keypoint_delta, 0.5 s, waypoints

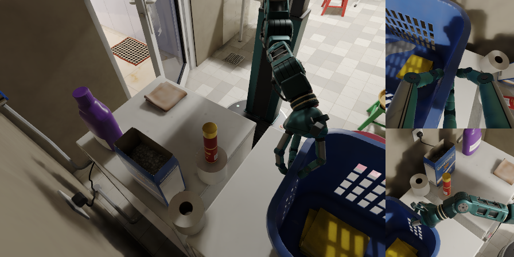R 203 535 267, -25 73 -64, -75 28 61, 15, tips 0 -23 152, 20 11 152, -2 1 149. Camera 782, -7 79 61, 100 9 0

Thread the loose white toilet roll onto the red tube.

R500500500541485466458516533t500476501i521512501m465520504
